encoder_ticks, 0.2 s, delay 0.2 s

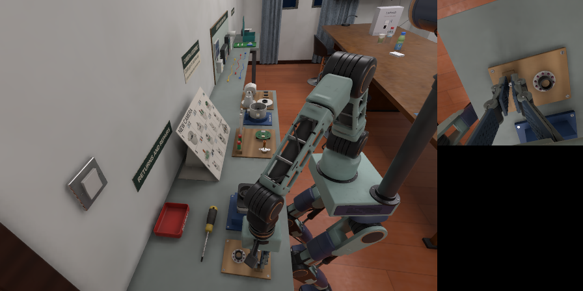R joints -46 28 -2 102 1 50 142, 377 343 45, 0 0 -100, 99 -14 0, 8. Torso joints 306. Base. Camera 438 657 731, 7 -79 -61, -100 -3 -7
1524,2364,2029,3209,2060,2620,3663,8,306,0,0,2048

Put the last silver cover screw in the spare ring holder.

1523,2369,2028,3212,2060,2613,3663,0,306,0,0,2048
